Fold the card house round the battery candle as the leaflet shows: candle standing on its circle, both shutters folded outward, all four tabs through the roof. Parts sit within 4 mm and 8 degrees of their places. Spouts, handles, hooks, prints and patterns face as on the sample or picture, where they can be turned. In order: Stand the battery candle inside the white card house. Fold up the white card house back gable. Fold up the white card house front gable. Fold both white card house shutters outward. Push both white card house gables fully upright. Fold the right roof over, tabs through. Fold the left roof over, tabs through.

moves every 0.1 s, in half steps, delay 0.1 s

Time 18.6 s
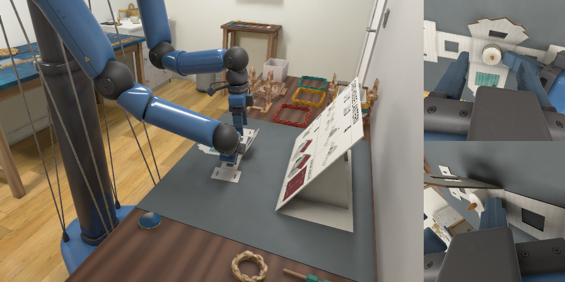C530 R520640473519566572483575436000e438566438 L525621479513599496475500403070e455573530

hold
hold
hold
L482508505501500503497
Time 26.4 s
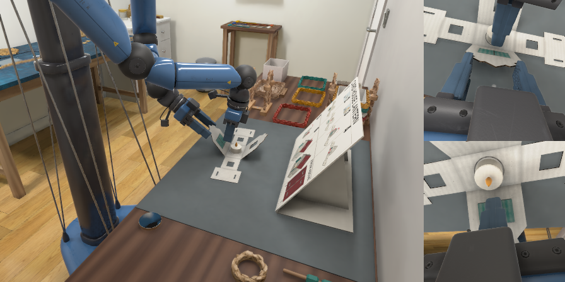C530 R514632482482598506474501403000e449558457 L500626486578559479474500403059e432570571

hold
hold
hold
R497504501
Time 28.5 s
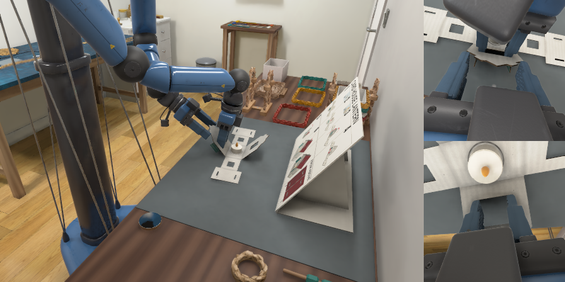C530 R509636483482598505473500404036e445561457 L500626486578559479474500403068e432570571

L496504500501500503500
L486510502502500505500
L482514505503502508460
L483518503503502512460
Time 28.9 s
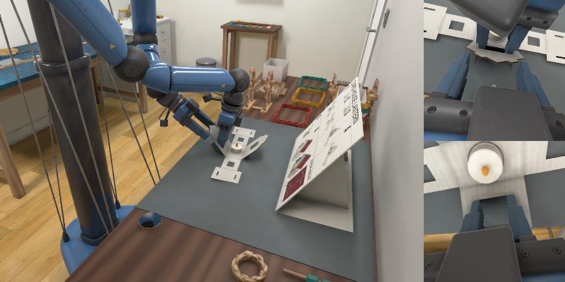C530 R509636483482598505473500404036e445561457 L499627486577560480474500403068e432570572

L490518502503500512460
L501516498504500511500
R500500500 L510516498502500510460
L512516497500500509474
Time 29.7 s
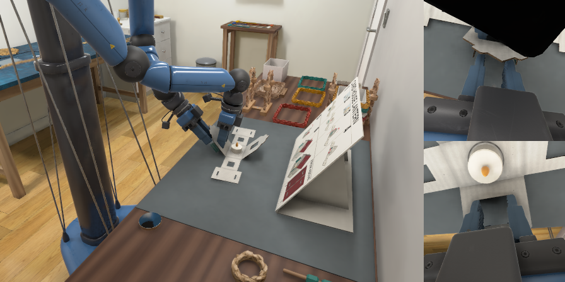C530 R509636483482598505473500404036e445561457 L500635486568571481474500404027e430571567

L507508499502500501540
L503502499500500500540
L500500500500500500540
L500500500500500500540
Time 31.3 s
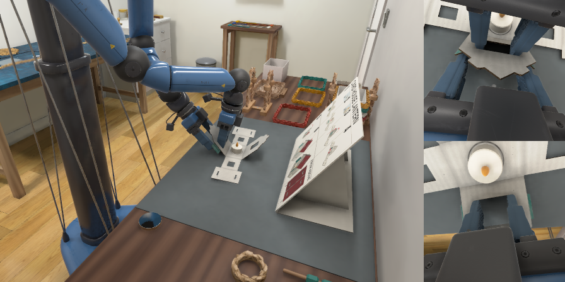C530 R509636483482598505473500404036e445561457 L504636485567572482474500404071e430572564

hold
hold
hold
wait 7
L492492503
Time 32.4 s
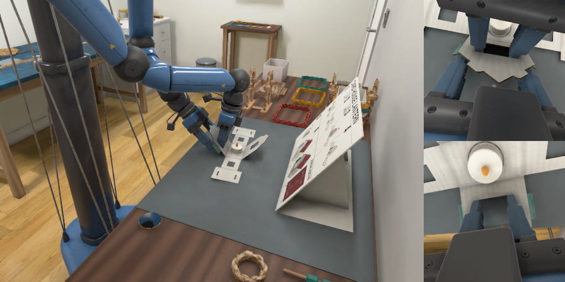C530 R509636483482598505473500404036e445561457 L504636484567572482474500404071e430572563

R500500500499500502490 L481482507
R500500500500500500490 L470474512498496504500
R499498502500500500490 L464468520495492506500
R500498500500500500490 L465464532491486514500
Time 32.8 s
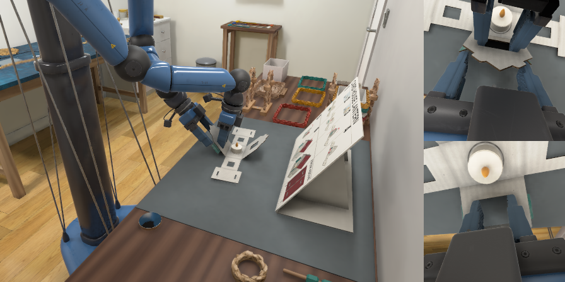C530 R509636483482598505473500404031e445560457 L501633486566573482475499403071e429571567

R500498500500500500488 L470460539489480519500
R500500500 L475460543487476523500
R502498501 L480464542486474524500
R508492497 L494474537489474523500
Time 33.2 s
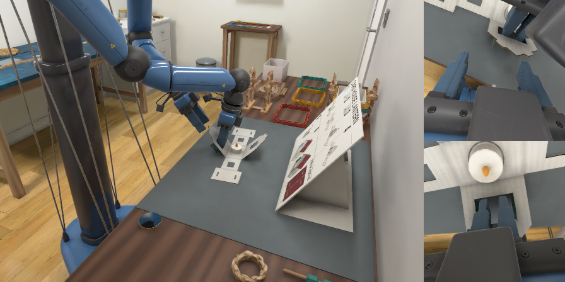C530 R509636483482598505473500404014e445560457 L494625493560579484487491401071e425567575

R516486494500500500486 L508486530491474524500
R523482489504506502500 L522496524490476526500
R525480485507514503500 L532502522490476526500
R518486482510522507500 L534506521490476526500
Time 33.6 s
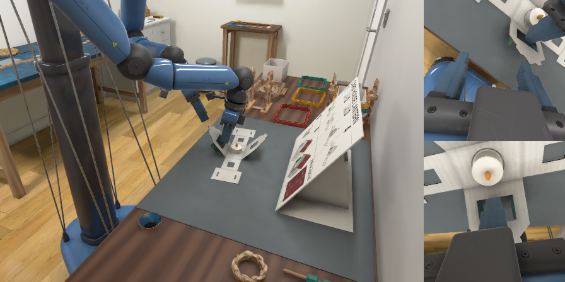C530 R512634482481598507471501404000e448559457 L495620501544589488512480403071e417567570

R509492480514528509500 L533508520491474524500
R505496480516532508500 L534506521489474523500
R503496479518532509500 L536506522487474523500
R503494479517532510500 L538506522488472521500
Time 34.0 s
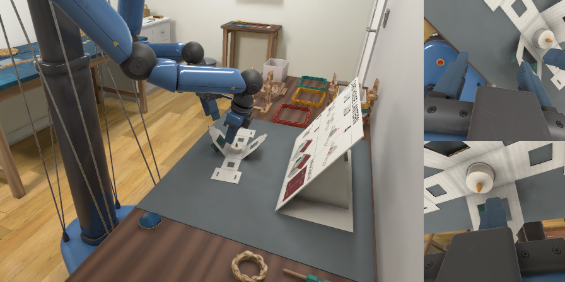C530 R515631477479596520452508412000e450558452 L502622506529595487535477409071e418571556

R505494480515532510500 L539506521488472521523
R505494480515532510500 L538508518488472521500
R505494480515534510500 L536510513488474521500
R505496480515534510500 L532512502487474523500
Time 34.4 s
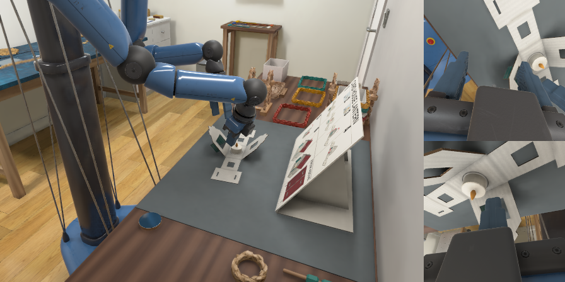C530 R516630473479591536434513426000e450558446 L510623510518597483554476419071e426574546

R505498485515532510500 L528514491487474523500
R504502491517532510500 L527516484485474522500
R504506497518532509500 L526516482485474522500
R502508501516532508500 L526514482485474522500
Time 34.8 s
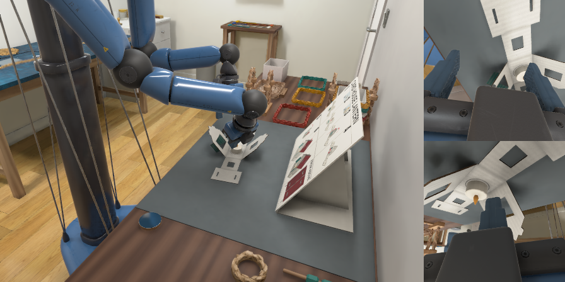C530 R517630470483584551416516447000e449559441 L517626509505597475573479435094e438575542

R501508503515532510500 L526514482486474520500
R505508504515532510500 L526516482486474520500
R503510504515532510500 L523518480485474522500
R504510502515532510500 L516524475488476521500
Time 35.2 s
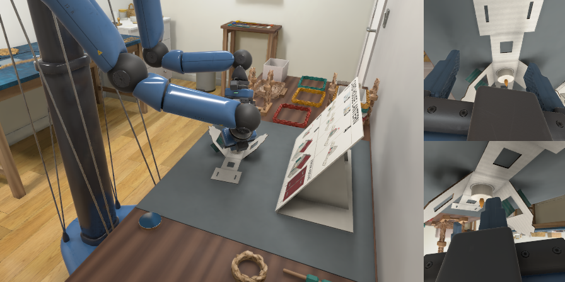C530 R518632470494575566404514475000e446561438 L524630505494593463589488455094e449575540

R504508502516532508500 L509530467489480519500
R504508502516534508500 L502528468490484515500
R501508503515532510500 L499522475493488510500
R503508504515532510500 L499512488
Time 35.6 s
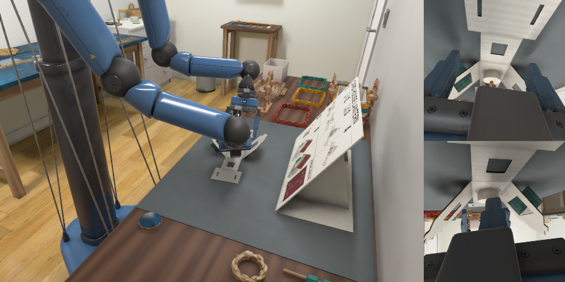C530 R519634470507566575400509502000e442564437 L526637498487588454596499471094e456574539

R504510502516530508500 L499504497
R502516501513524506500
R500520500507516503500
R500518500
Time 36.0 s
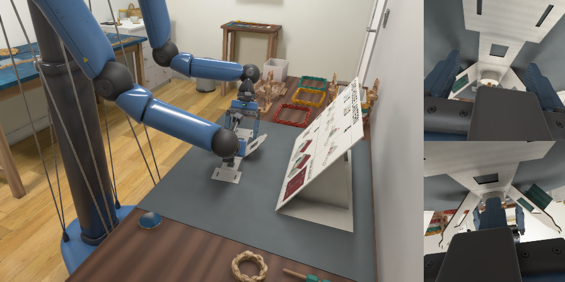C530 R519637471520558579403501524000e437566436 L526638496487587452596500473094e456574539

R499516502
hold
R497506501
R497506501499500502500
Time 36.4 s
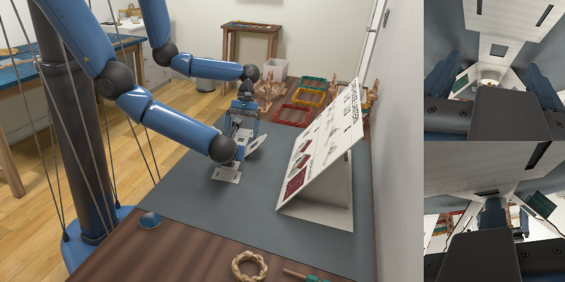C530 R519639471522557579404500527000e439565436 L526638496487587452596500473094e456574539

hold
hold
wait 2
L501498498
hold
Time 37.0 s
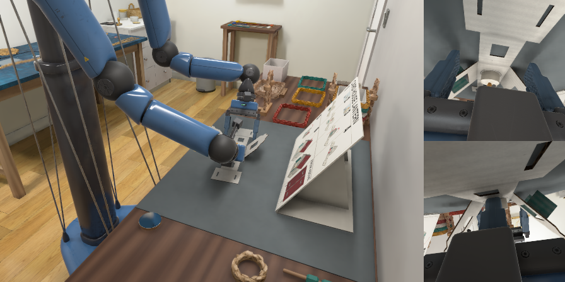C530 R519639471522557579404500527000e439565436 L526638496487587452596500473094e456574539

hold
hold
L501506494
L502510487
L500510482
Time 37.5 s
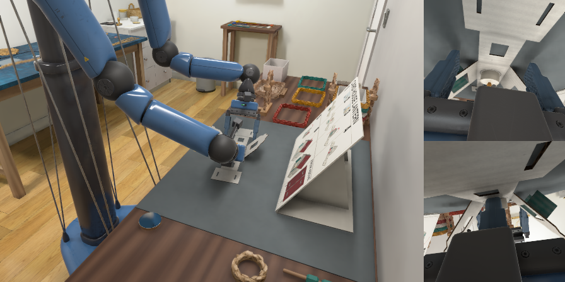C530 R519639471522557579404500527000e439565436 L526639496487587452596500473094e457574539

L498508481
L499506484
L499502488
L499500493497500501500
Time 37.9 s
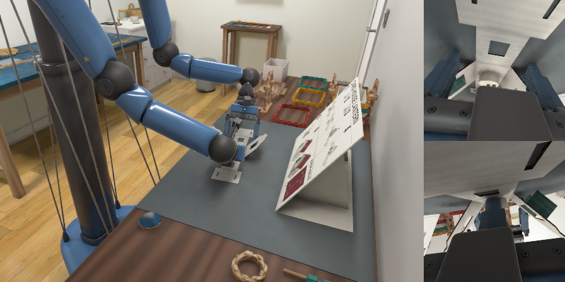C530 R519639471522557579404500527000e439565436 L526641492487587452596500473094e457574538

L501500494495500502473
L501500494492500503500
L499498493488500503469
L497498492485500504500
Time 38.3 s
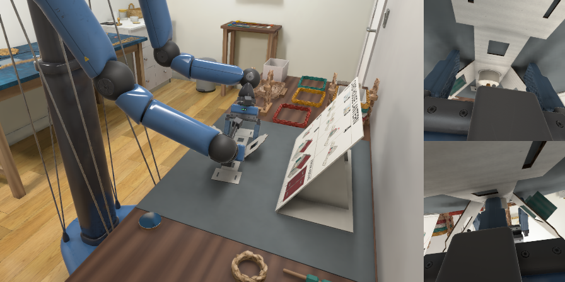C530 R519639471522557579404500527000e439565436 L526640491485585449596500473094e458573538

L497500492482500505500
L498500490482500505500
L496500489482500505500
L497500488485498504500
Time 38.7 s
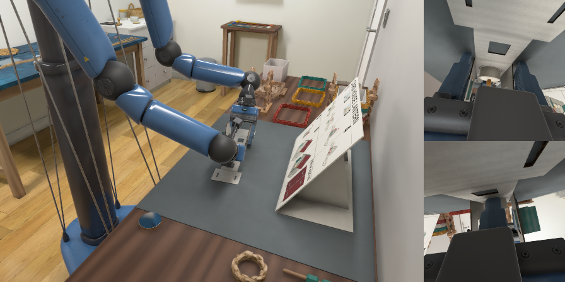C530 R519639471522557579404500527000e439565436 L525640490483578440596500473063e459573538

L498498490488498503500
L499500493492500503494
L502500496
hold
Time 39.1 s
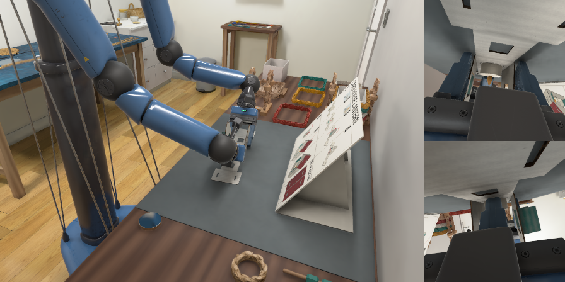C530 R519639471522557579404500527000e439565436 L525640488481571432596500473063e461573539

hold
hold
hold
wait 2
R499498493497500501500
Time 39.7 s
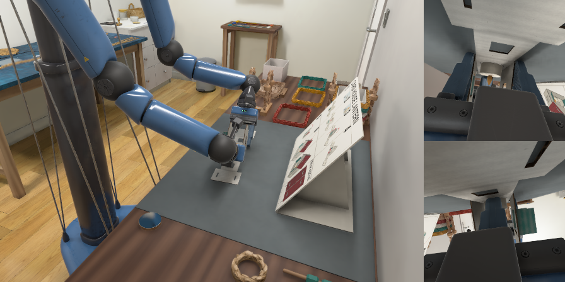C530 R519639471522557579404500527000e439565436 L525640488481571432596500473057e461573539

R497488483495500502540
R495474469488500503540 L500500500
R490468455480500504540
R487478454480502506540
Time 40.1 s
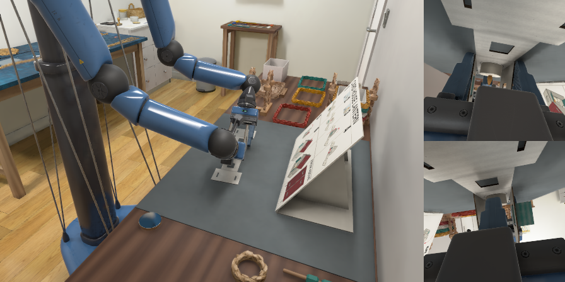C530 R519636466521562575404500527000e435567436 L525640488481571432596500473057e461573539

R487492458481500507540
R489500462481500507540
R492502461482500505540
R489506462482500505540
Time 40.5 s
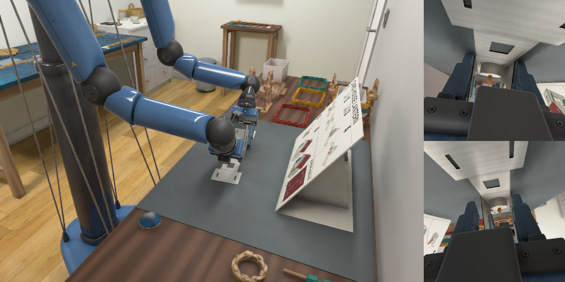C530 R516634457519573566404500528049e430569435 L525640488481571432596500473057e461573539

R489512464482500505530
R491522472487500505500
R494532480492500503500
R496528489
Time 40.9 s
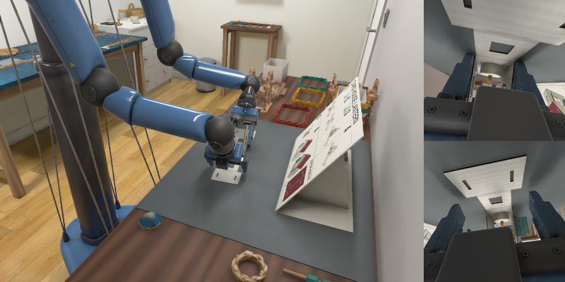C530 R514637449516581556404500528094e429569435 L525640488481571432596500473057e461573539

R499516497
R500506500
R500502500
hold
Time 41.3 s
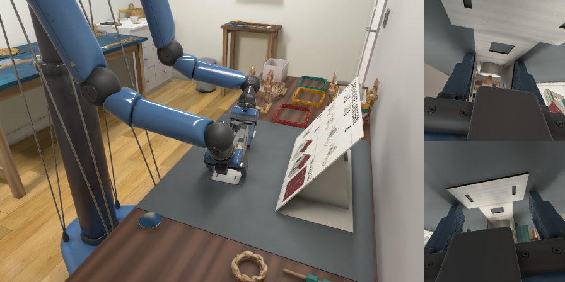C530 R513640448516582556404500528094e430569434 L525640488481571432596500473057e461573539

R500502500500500500487
hold
hold
hold
hold
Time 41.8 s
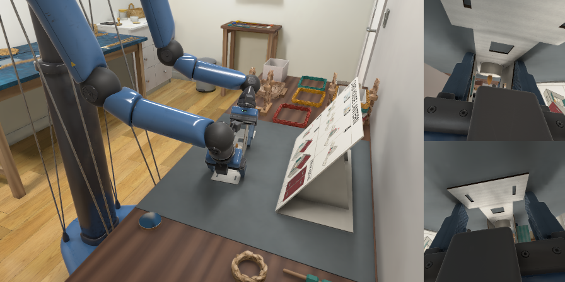C530 R513640448516582556404500528083e430569434 L525640488481571432596500473058e461573539

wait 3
R499498502492498503500
R501492503482498505500
R500482504474500508500
R499476506469500510500
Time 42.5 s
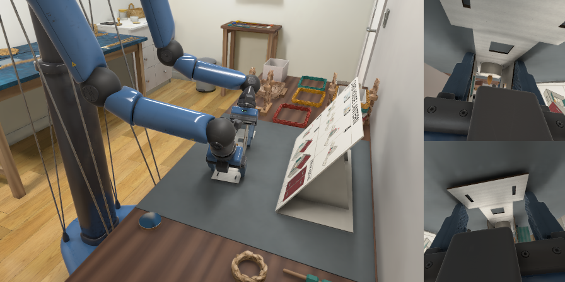C530 R514640448514585550404500528083e430569436 L525640488481571432596500473057e461573539

R502474510467498509500
R502476510467498509500
R503478512466500511500
R503478512466500511500
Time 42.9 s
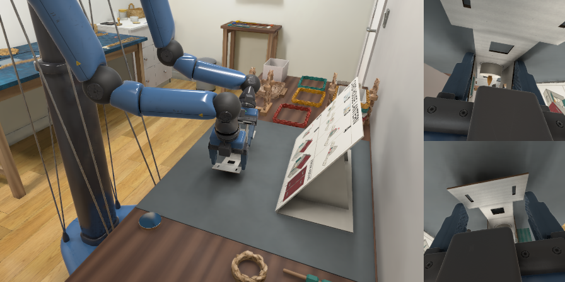C530 R514634450508596527404500528083e430569440 L525640488481571432596500473058e461573539

R504478515466498511500
R504480515466498511500
R505482518466498511500
R505484518467498509500
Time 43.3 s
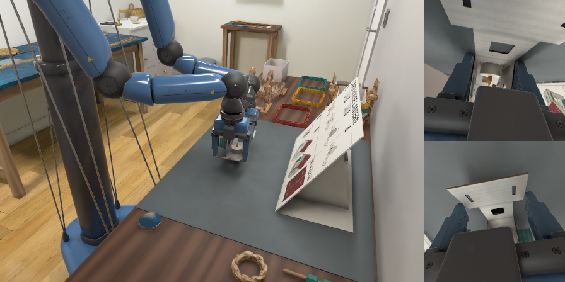C530 R515630452500600500404500528083e435567446 L525640488481571432596500473058e461573539

R504486515474498508500
R502490510484500506500
R498500499502500501500
R495508491518500495500
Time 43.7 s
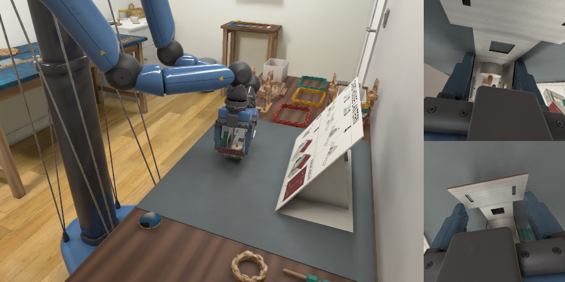C530 R516627455495598481404500528083e441564451 L525640488481571432596500473058e461573539

R494516484528500493500
R494516484532498493509
R495514487530498492500
R496512489524500491500
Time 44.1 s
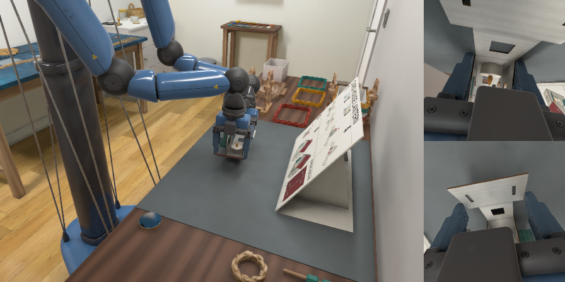C530 R515629453499600498404500528083e436567446 L525640488481571432596500473058e461573539

R498508495513500495500
hold
hold
hold
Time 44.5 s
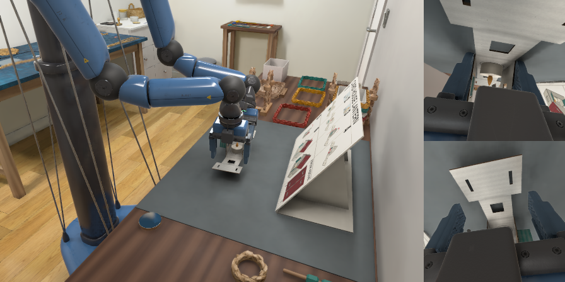C530 R514631451503599510404500528092e433568444 L525640488481571432596500473058e461573539

hold
hold
R494496480507498499460
R487492456512498497460
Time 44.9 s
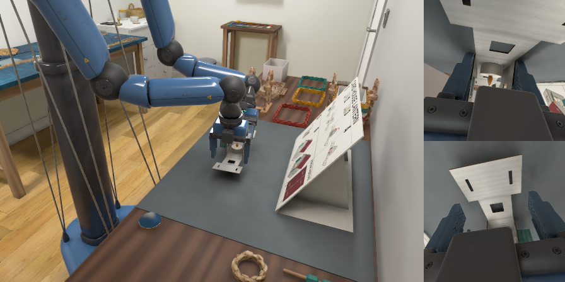C530 R514631451503599511404500528092e433568444 L525640488481571432596500473058e461573539

R483492434520498494460
R481494424528498493500
R483504432528500493460
R487518454523500493460
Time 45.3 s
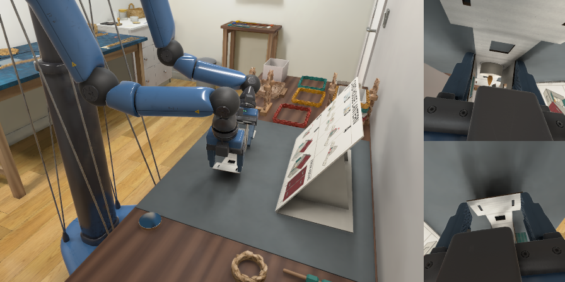C530 R511630437508596528404500526065e428570437 L525640488481571432596500473058e461573539

R496536485515500496465
R502548510
R505536518
R505512518503500499500
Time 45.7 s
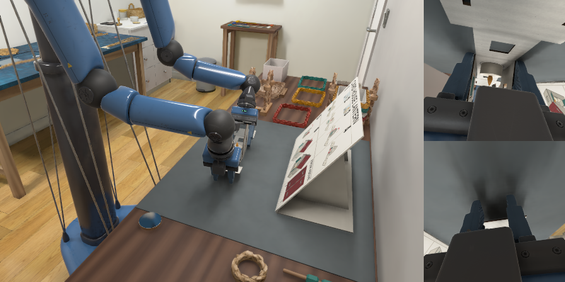C530 R510638434510593537404500526027e428569434 L525640488481571432596500473058e461573539

R506480520508500497500
R506456525513500495500
R509448537515500496500
R513448548514500498500
